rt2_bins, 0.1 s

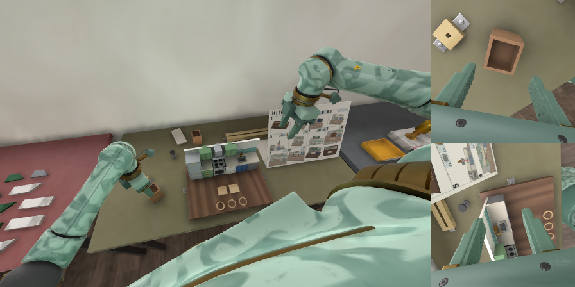R 312 -423 305, 0 0 -100, -96 26 0, 48. L 425 115 121, -1 2 -100, -94 -35 1, 70. Base. Head -26 50. Camera 97 -35 669, 57 -28 -77, -44 -90 0

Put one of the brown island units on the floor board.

0 128 128 128 128 128 128 143 129 126 125 128 128 126 93 128 128 128 128 128
